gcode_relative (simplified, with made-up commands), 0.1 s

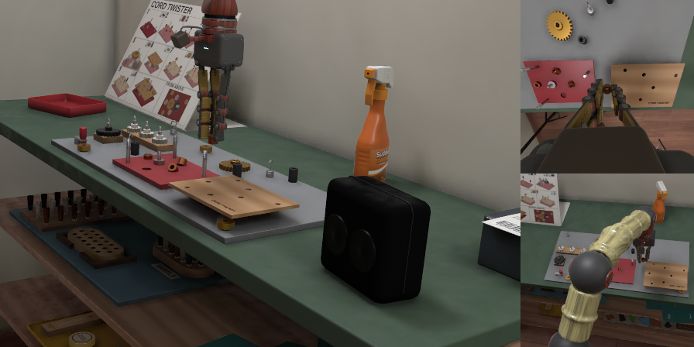R 636 -70 131, 0 -1 -100, 19 -98 1, 16. Base. Camera 68 -1362 435, 44 86 -26, 89 -44 7

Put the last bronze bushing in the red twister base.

G91 G1 X-11.3 Y19.4 Z0.2 A0.1 B0.0 C0.2 S8.4
